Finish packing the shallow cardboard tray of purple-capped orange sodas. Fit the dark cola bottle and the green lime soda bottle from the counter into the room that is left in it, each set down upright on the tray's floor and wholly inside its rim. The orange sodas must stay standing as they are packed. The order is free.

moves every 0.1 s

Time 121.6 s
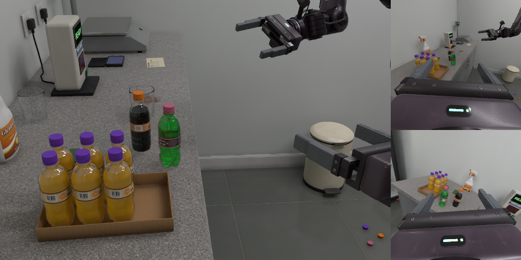C528 R535573512412507453454463581110e611505579 L548570377452507587587512547110e659567336

R501499501500500500460 L501499501
R497503499
R489509496
R478515493
R466520490
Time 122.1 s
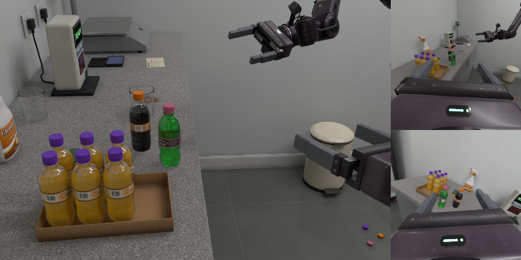C528 R528578509412507453454463581091e612514583 L548570377452507587587512547110e659567336

R463518491500501497500
R468513493499504493500
R474510494499506491500
R474509495499507489500e522571498
R472508495499508485500e509573488
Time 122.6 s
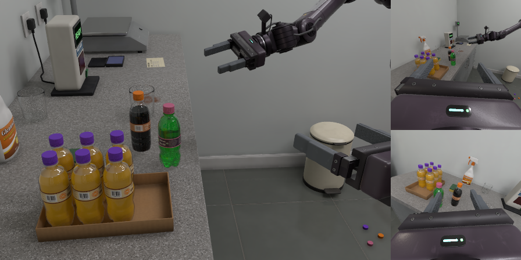C528 R510586505409519462458471586070e622549587 L548570377452507587587512547110e659567336

R471506492499508483500e489564481
R471506492498509483500e472551477
R473505493498510483500
R475504494499510483500
R476504494499509484500
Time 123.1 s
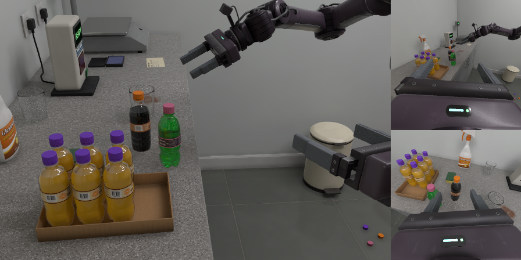C528 R495589502414544476467485593070e608576574 L547570377452507587587511547110e659567336

R476505494498509484500e448515463
R475505494498509483500e446507459
R474505494499510483500
R474507493499509484500
R474508493499508486500
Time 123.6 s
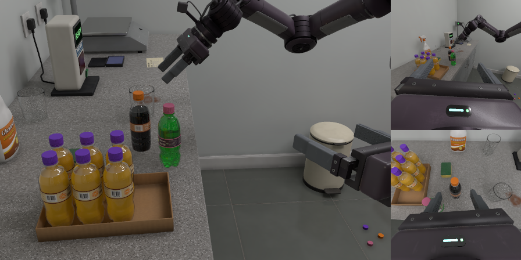C528 R479592498428568488481497598070e580579552 L548570377452507587587512547110e659567336

R478508494499507488500
R484506496499505492500
R491504498500503496500
R498501501500501498500
R501499502 L502499501
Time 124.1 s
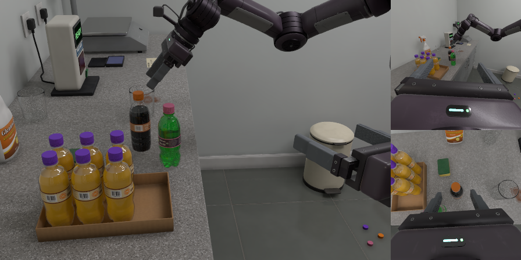C528 R471595495438578493489500599070e570575541 L548570377452507587587512547110e660567336

hold
hold
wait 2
R502499502
hold
hold
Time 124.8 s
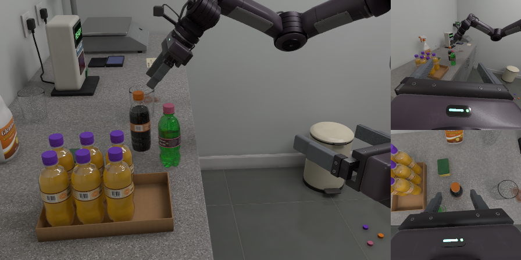C528 R471595495438578493489500599070e570574541 L548570377452507587587512547110e660567336

hold
R496506501
R489514499
R485519498
R484520498
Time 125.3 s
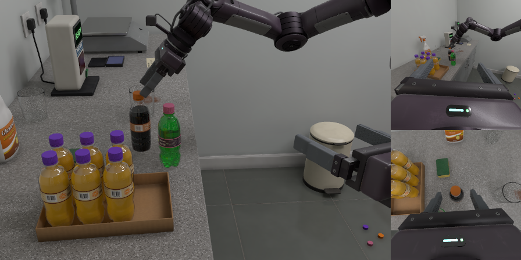C528 R466602494438578493489500599070e569574541 L548570377452507587587511547110e660567336

R488517500
R492511500499500501460
R496505501499500501460
R500502501500500501460
hold
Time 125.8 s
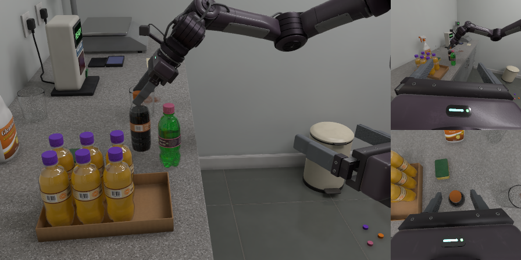C528 R462607494437577493489500599069e569574540 L548570377452507587587512547110e660567336

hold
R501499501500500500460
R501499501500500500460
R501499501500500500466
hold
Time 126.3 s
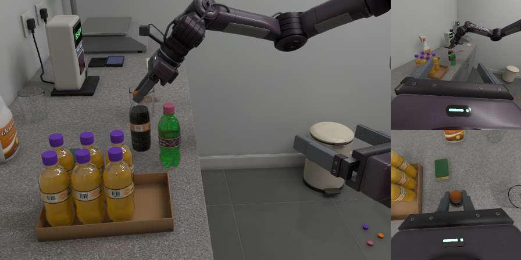C528 R462607494437577493489500599028e569574540 L548570377452507587587511547110e660567336

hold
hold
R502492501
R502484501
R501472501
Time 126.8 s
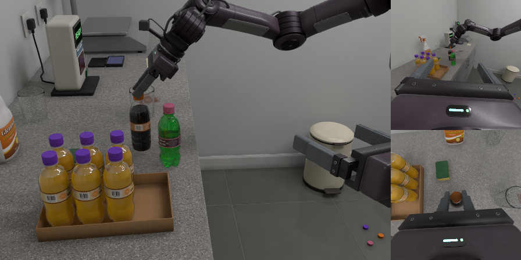C528 R462602494437577493489500599029e568574540 L548570377452507587587512547110e660567336

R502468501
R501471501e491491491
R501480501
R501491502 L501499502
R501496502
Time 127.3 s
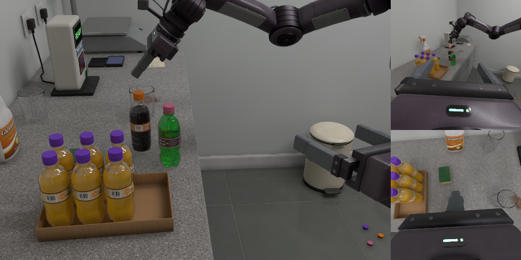C528 R462591494437577493489500599000e565570537 L548570377452507587587511547110e660567336

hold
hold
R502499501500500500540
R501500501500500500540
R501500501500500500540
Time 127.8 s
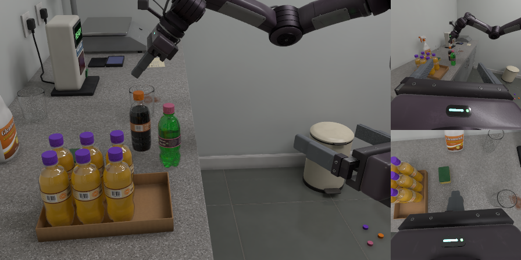C528 R462591494437577493489500599000e565569537 L548570377452507587587512547110e660567336

R502499501500500500540
R502499501500500500540
R501499501500500500540
R501499501500500500533
hold
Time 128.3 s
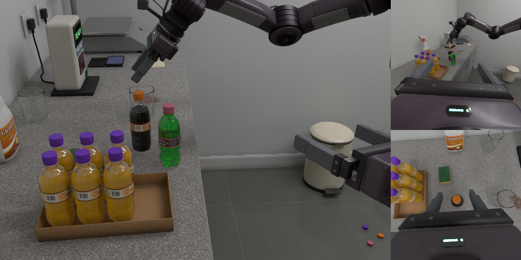C528 R462591494437578493489500599065e565569537 L548570377452507587587512547110e660567336

hold
hold
R502503502
R502508501
R502515501
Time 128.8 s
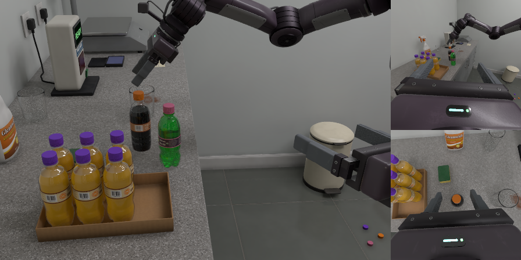C528 R462594494437578493489500599070e565570537 L548570377452507587587512547110e660567336

R501521501
R501523501
R502521502
R502516501
R502512501
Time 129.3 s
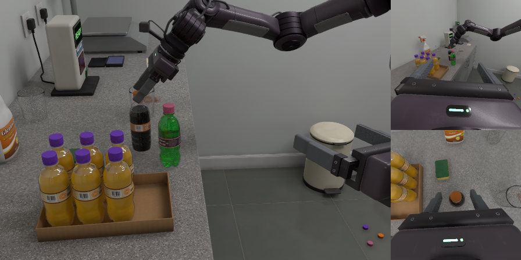C528 R462605494437578493489500599070e568574539 L548570377452507587587512547110e660567336

R502507501499500500460
R501503501499500500460
R500500502500500500460
hold
R502499501500500500460
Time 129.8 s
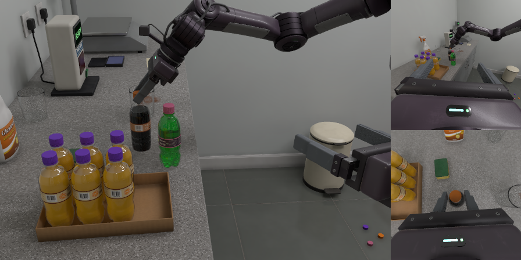C528 R462607494438578493489500599034e569575540 L548570377452507587587511547110e660567336

R502499501500500500460
hold
hold
hold
hold
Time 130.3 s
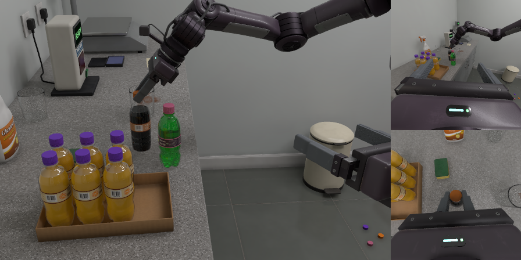C528 R462607494438578493489500599028e569575540 L548570377452507587587512547110e660567336

hold
R501492501
R501483501
R501472501
R502466501
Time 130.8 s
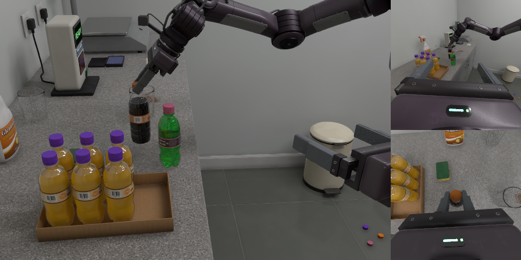C528 R462599494438578493489500599028e567572539 L547570377452507587587511547110e660567336

R502469501
R502478500e494494493
R501489501
hold
hold
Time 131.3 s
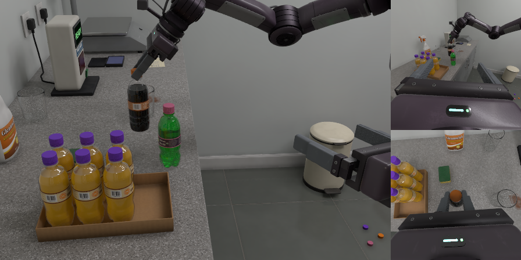C528 R462591494438578493489500599028e565569536 L548570377452507587587511547110e660567336

hold
hold
hold
R503498501
hold
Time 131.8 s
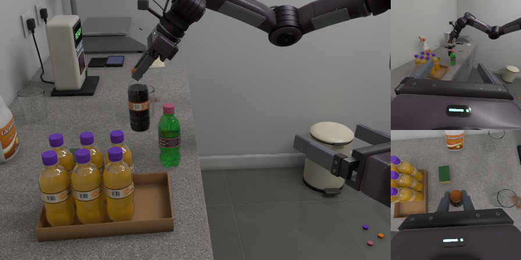C528 R462591494438578493489500599028e565569537 L548570377452507587587512547110e660567336

hold
hold
R501498494500499501500
R501497485500498501500
R500496473499497500500
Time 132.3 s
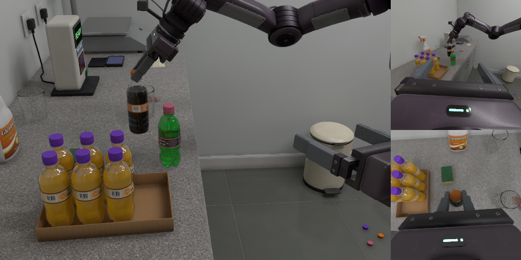C528 R462591491437577492487500599028e564569535 L548570377452507587587512547110e660567336

R500496463499495500500
R502496454500493500500
R506496451500491500500
R514495451500490501500
R524495454500490501500e499505480
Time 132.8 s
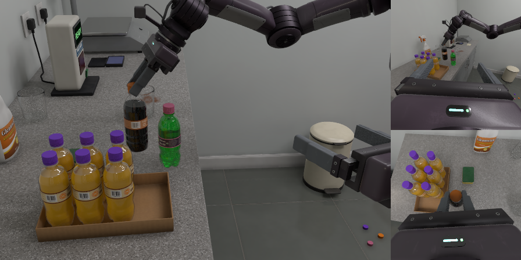C528 R466590463439578482471500596028e560567524 L547570377452507587587511547110e660567336

R531495457500489500500e502509481
R533496459499489500500
R529497457499490500500
R522499454500491500500
R511499454500492500500
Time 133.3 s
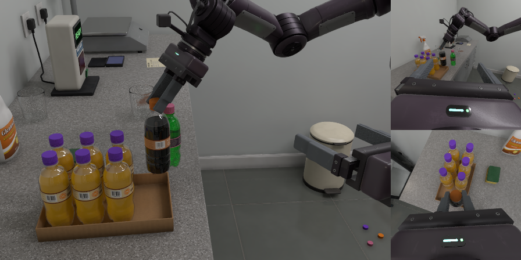C528 R479589440444578472455500589028e561570513 L548570377452507587587512547110e660567336

R502499457500493500500
R497500464500495501500
R496504471499496501500
R497512483
R498519492
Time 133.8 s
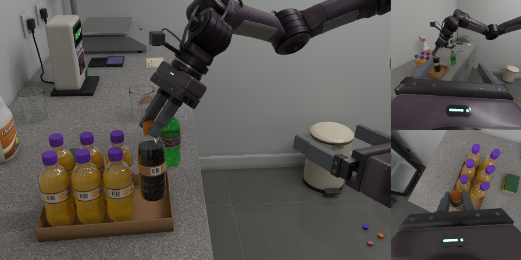C528 R478594421446577467447500585028e559565503 L548570377452507587587512547110e660567336

R500522499
R501520502
R501516502
R501513502e503506497
R502510502
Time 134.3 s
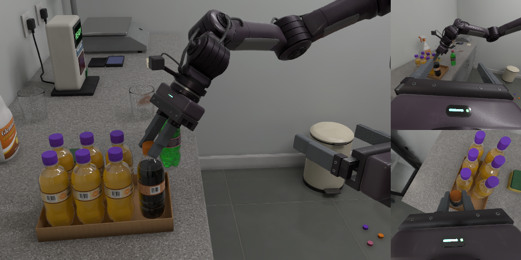C528 R477604420446577467447500585028e561569504 L548570377452507587587512547110e660567336

R503508501500500500500
R501503502
hold
hold
R502499501500500500524
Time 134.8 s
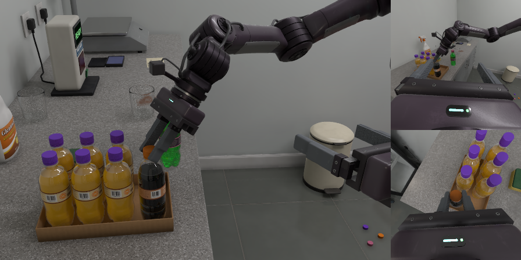C528 R477606420446577466447500585028e562570504 L548570377452507587587512547110e660567336

hold
hold
hold
hold
R501499502
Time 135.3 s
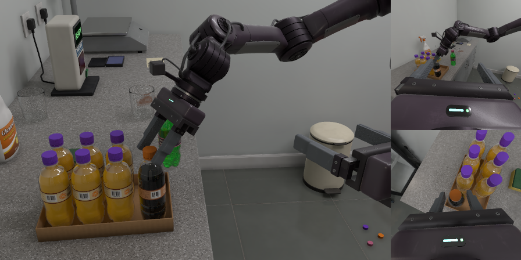C528 R477606420446577467447500585052e562570504 L548570377452507587587512547110e660567336

hold
hold
hold
R507491505
R512483509500500500518
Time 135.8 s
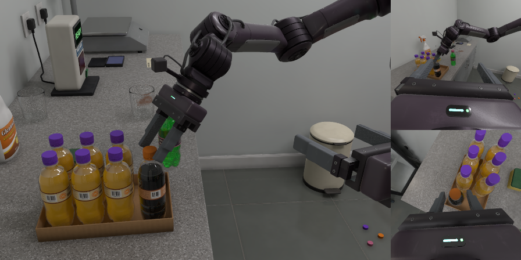C528 R479603421446577467447500585052e562570505 L548570377452507587587511547110e660567336

R516476515500502500500
R519472523500504500500
R518474536501505499500
R516481547501507499500
R512488553500509499500
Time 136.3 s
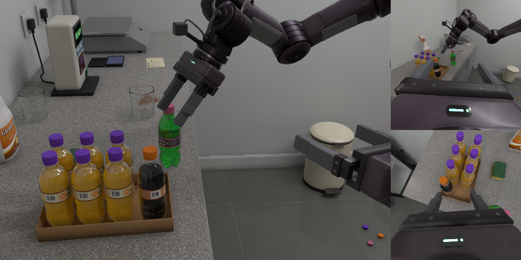C528 R488591439443577472456500590070e563574513 L548570377452507587587512547110e660567336

R510493556500509499500e494483544
R509499557501509499500e491465561
R508504559501510498500e499468556
R508506554500508498500e507477548
R507507546500506498500e509478540
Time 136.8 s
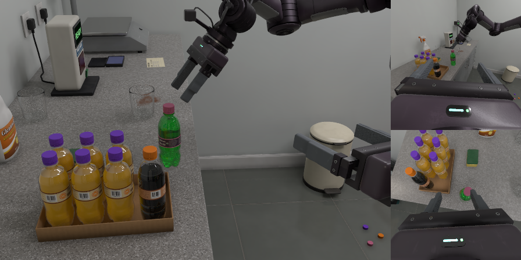C528 R491592469441579482471500596070e564563541 L548570377452507587587512547110e660567336

R505506533501504499500e508482530
R503505521e506487519
R502503511500501499500e503493509
hold
hold
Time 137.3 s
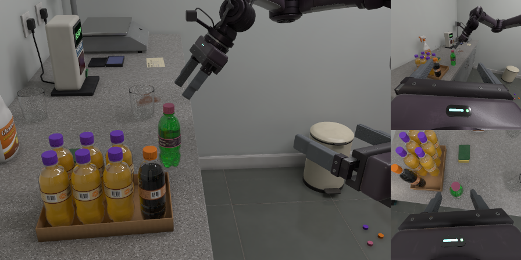C528 R492594477441579484474500597070e567557551 L548570377452507587587512547110e660567336

hold
R497504500e499498501
R493509499e498494500
R489515499500500501500e498498497
R487519498
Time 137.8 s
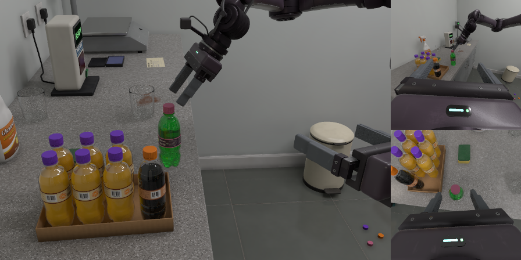C528 R488600476441579485474499597070e566556551 L548570377452507587587511547110e660567336

R488518497
R490514498
R493511499
R495507500499500500460
R498503500499500500460
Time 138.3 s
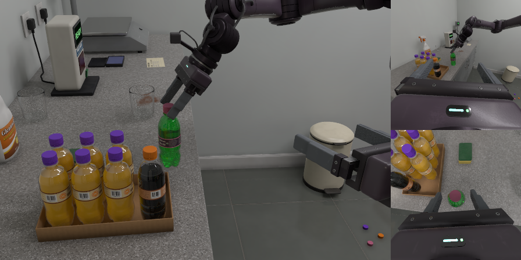C528 R483606474441579484474500597070e566559548 L548570377452507587587512547110e660567336

R500501500500500500460
R501500501500500500460
R501499501500500501460
R502499501500500501461
R502500502500500500500
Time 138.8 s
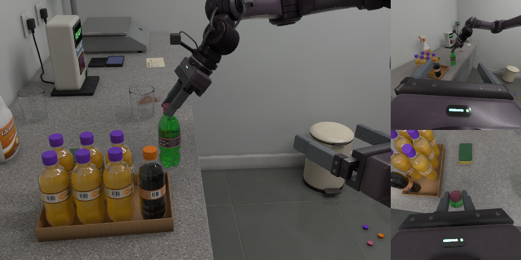C528 R483607474440579484474500597030e566559548 L548570377452507587587511547110e660567336

R501500502
hold
hold
R501493501
R501484501
R500471500
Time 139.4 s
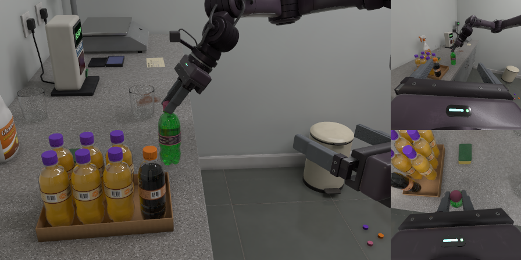C528 R483605474441579485474500597027e565558548 L548570377452507587587511547110e660567336

R502464501
R502469501
R502479501
R501489501
hold
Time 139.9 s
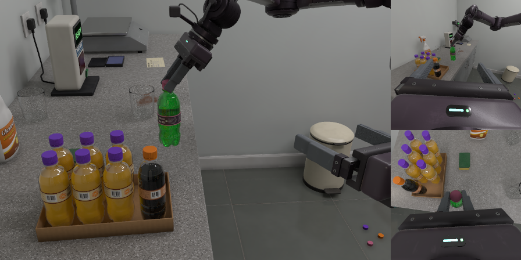C528 R483591474441579484474500597027e563553546 L548570377452507587587512547110e660567336

hold
hold
R500497494500499500500
R498496484500498500500
R495495471500495501500
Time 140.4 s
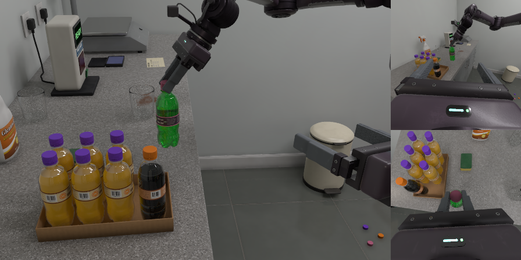C528 R482591471441579483473500596027e561552543 L548570377452507587587512547110e660567336

R492495461500493501500
R491494455499492500500
R491494453499491500500
R492497458500492501500
R493501465500495501500
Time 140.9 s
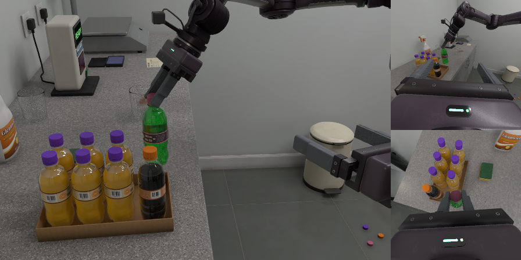C528 R476589446444579475459500591027e555549526 L548570377452507587587511547110e660567336

R496511477499497501500
R499519488
R500522496
R501521500
R502518502
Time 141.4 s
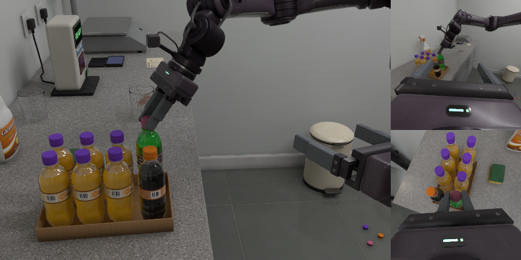C528 R474599439444579473456500590027e555552520 L548570377452507587587512547110e660567336

R502515502
R502511501
R502509501
R502504502
R502500502
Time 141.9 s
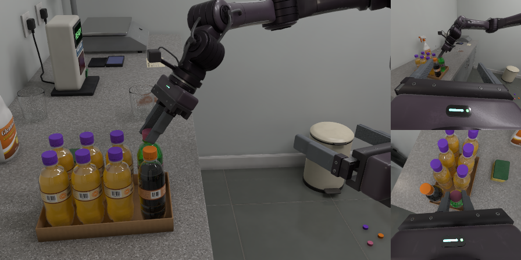C528 R475606439444578473456500590027e556555521 L548570377452507587587512547110e660567336

hold
hold
R501500502500500499525
R501501501
hold
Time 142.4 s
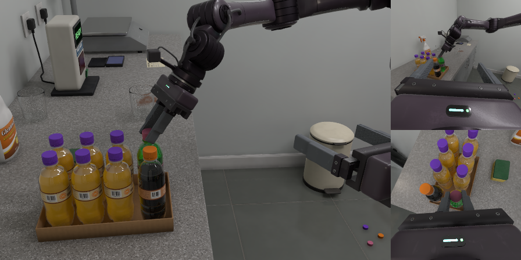C528 R474606439445579473456500590027e556555520 L548570377452507587587512547110e660567336

hold
hold
R501500501500500500500
R502498501
R504495502
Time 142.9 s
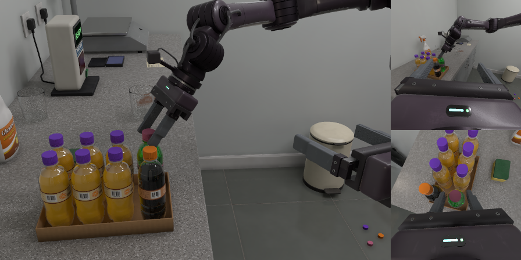C528 R474606439445579473456500590052e556555520 L548570377452507587587511547110e660567336

R507490504500500500540
R513483508499500502540
R520476511498500505540
R526474514497500507529
R529473515495500508500
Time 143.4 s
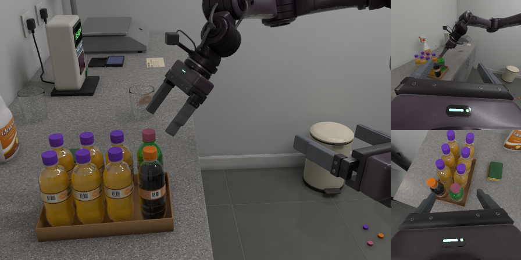C528 R483596443440574471456499590109e558555531 L548570377452507588588512547110e660567336

R529477514495500508500
R527483513497500507500
R521488510498500505500
R514492507498500503500
R508496505
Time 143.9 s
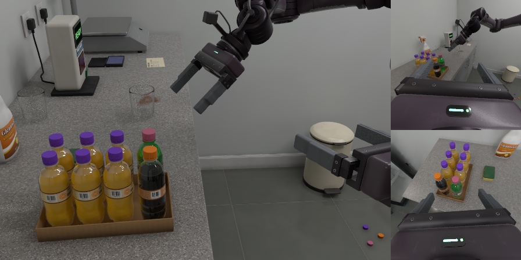C528 R495588449432565466456500590110e563557544 L548570377452507587587512547110e660567336

R504499503
hold
hold
hold
hold
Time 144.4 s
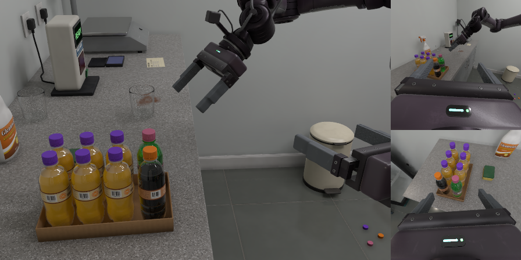C528 R496588449432565466456500590110e563557545 L548570377452507587587512547110e659567336

hold
hold
hold
hold
hold
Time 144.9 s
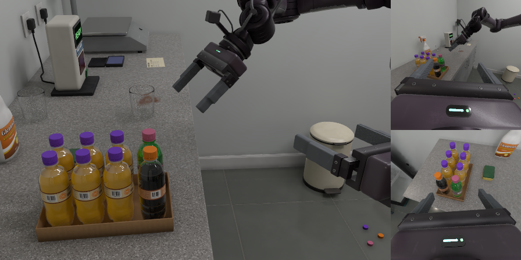C528 R496588449432565466456500590110e563557545 L548570377452507587587512547110e660567336

done
